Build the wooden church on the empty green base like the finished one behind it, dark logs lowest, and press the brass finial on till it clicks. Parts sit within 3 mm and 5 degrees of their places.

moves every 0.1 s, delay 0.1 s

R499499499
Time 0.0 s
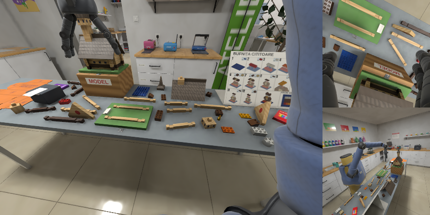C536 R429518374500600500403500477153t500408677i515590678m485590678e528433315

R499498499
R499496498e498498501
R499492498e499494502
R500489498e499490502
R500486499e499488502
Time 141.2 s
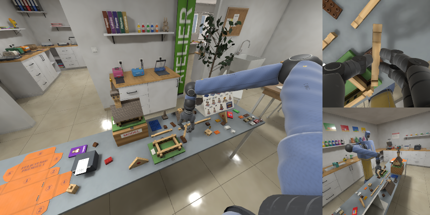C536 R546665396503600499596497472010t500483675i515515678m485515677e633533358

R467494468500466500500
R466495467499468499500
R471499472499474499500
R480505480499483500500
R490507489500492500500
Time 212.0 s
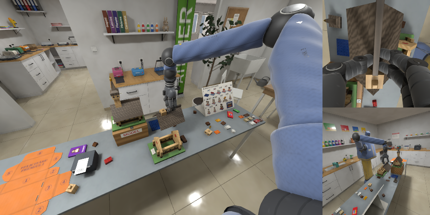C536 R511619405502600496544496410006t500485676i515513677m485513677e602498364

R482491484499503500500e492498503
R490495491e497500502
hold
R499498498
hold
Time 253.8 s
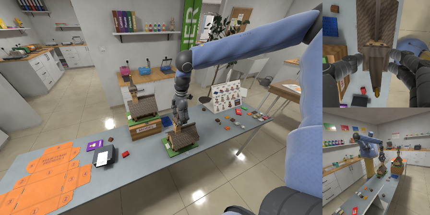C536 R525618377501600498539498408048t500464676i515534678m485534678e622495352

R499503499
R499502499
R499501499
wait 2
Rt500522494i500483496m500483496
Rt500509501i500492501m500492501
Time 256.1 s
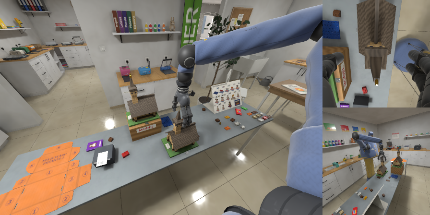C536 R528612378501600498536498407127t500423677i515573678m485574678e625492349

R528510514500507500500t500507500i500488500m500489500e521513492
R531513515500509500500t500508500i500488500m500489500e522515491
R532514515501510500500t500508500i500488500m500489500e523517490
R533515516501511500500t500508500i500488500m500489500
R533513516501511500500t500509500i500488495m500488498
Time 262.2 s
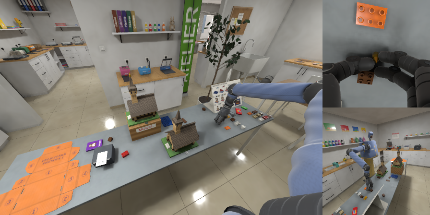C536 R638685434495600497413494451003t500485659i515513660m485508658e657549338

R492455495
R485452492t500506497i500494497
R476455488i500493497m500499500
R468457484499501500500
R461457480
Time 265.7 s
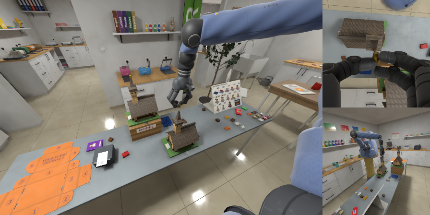C536 R523591379495600498408495461002t500486659i515513661m485507658e628485343

hold
R499500499
R499502499
R499504499500501499500
R500504499501501499500
R499504499501500499500
R499504499
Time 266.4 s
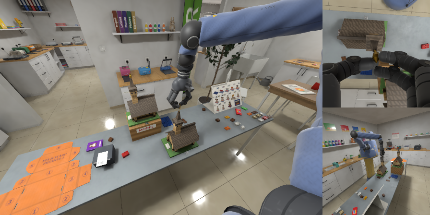C536 R523593379496600498408495462002t500486659i515513661m485507658e627486344

R499505499
R499505499501500499500
R499504499
R499504499
R499504499
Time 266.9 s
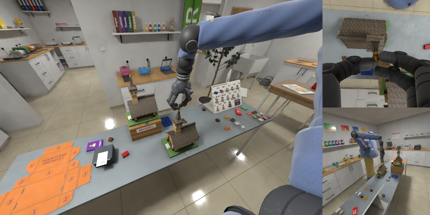C536 R523596379497600499408497462002t500486659i515513661m485507658e626487345

R499503499
R499503499
R499503499
R499503499
R499503498e501502500
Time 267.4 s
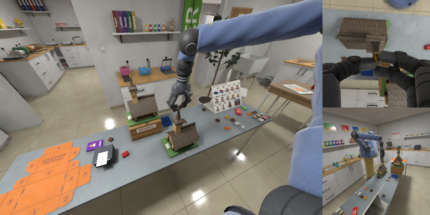C536 R523599379497600499408497462002t500486659i515513661m485507658e626488346

R499503498
R499498499
R500498499
hold
hold
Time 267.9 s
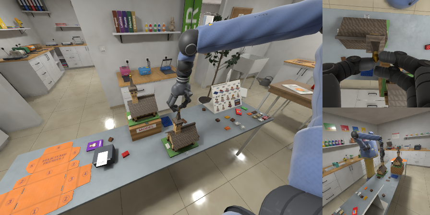C536 R523599380497600499408497462002t500486659i515513660m485507658e626488346

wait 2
Rt500504497i500495498
Rt500502499i500498499
Rt500499500i500501500m500501500
Rt500498500i500502500m500502500
Rt500496500i500504500m500504500
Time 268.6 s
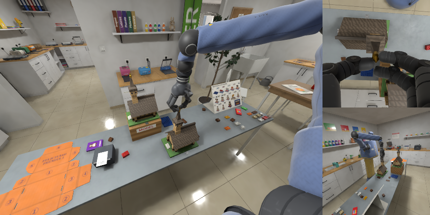C536 R523600379497600499408497462003t500485659i515513660m485507658e626488346

Rt500495500i500505500m500505500
Rt500490500i500511500m500514501
Rt500484501i500517500m500520502
Rt500482504i500523511m500527511
Rt500483512i500520515m500523516
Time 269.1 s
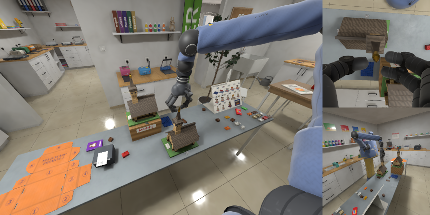C536 R523600379497600499408497462033t500471660i515528661m485524660e626488346

Rt500487512m500515512
Rm500507506
hold
Rt500497502
Rt500499500
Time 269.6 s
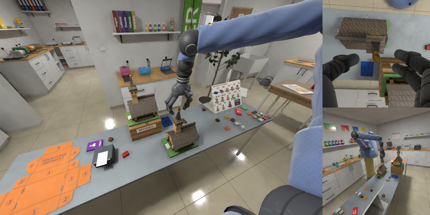C536 R523600379497600499408497462067t500455674i515545675m485544675e626488346

hold
R499499498
R500502498
R500506497500500499500
R501512496
R501517495501500498500
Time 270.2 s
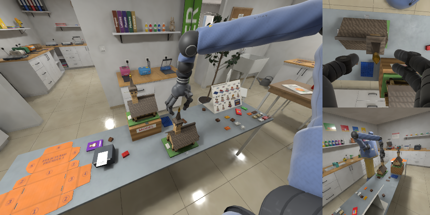C536 R524601379497600499408497462068t500454674i515544675m485544675e625489346

R502522495
R501525495501500498500
R501524496
R499521498
R499517498e501510505
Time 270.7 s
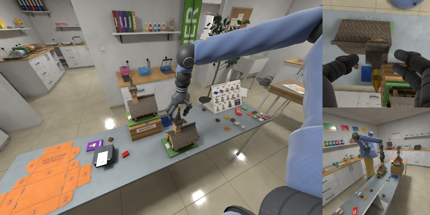C536 R525613377500600500408501462068t500454674i515544675m485544675e624494351

R499513499e501507504
R499506498
hold
R499499499
hold
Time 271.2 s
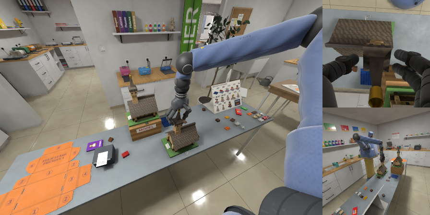C536 R525620377500600500408500462068t500454674i515544675m485544675e623497353

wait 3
R500499499
hold
hold
R499498499
hold
R499500499
R499503499
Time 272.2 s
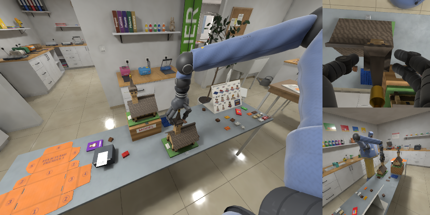C536 R525620377500600500408500462068t500454674i515544675m485544675e623497353

R499505499
R499506498
R499506498
R500506498
R500507499
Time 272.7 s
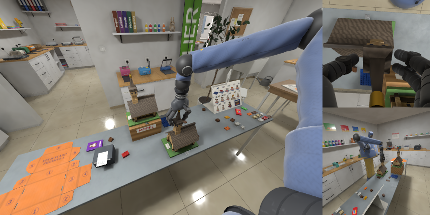C536 R525622378500600501408500462068t500454674i515544675m485544675e623498354

hold
R500507499
hold
R500507498
hold
R500508498
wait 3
R500497498
R500486498
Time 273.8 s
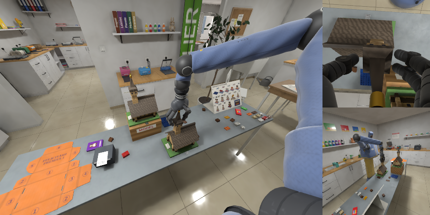C536 R525622378500600500408500462068t500454674i515544675m485544675e623499355

R500468498
R499450497e507477483
R498440497e506472480
R499438497e504473480
R499443497e504476482
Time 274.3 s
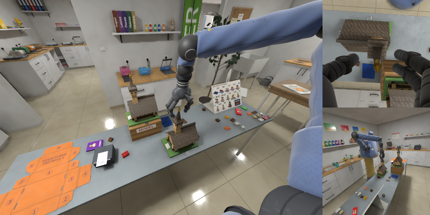C536 R525600377500600501408500462068t500454674i515544675m485544675e625490347

R500451495e502477482
R501463487e502473478
R503474477e503467470
R506483464e509472468
R508490455e516487474
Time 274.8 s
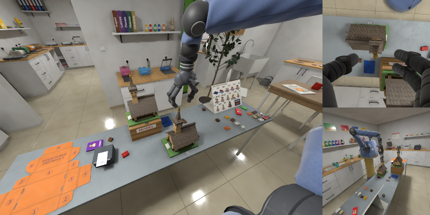C536 R526580370500600501408500462068t500454674i515544675m485544675e626474335

R510496451e521499480
R510499452e522504483
R508500461e518505486
R504500473e513504491
R501500485
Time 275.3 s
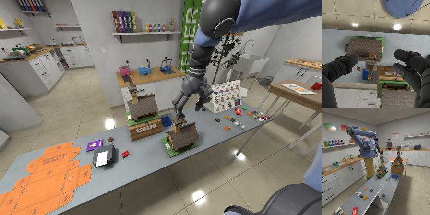C536 R531579350500600501408501462068t500454674i515544675m485544675e634470324

hold
hold
hold
hold
hold
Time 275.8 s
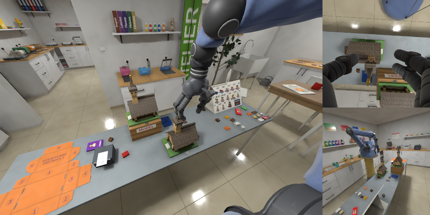C536 R531579346500600500408500462068t500454674i515544675m485544675e636471323

hold
hold
hold
hold
hold
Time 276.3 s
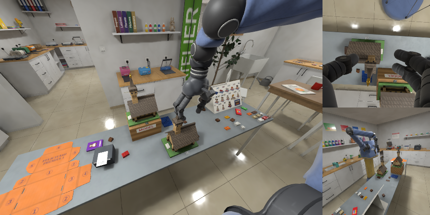C536 R531579346500600500408500462068t500454674i515544675m485544675e636471323

hold
hold
hold
hold
hold
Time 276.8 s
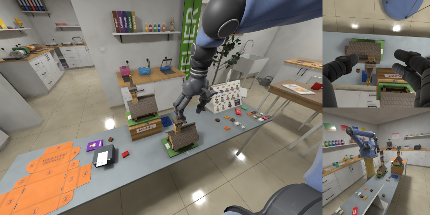C536 R531579346500600500408500462068t500454674i515544675m485544675e636471323

done
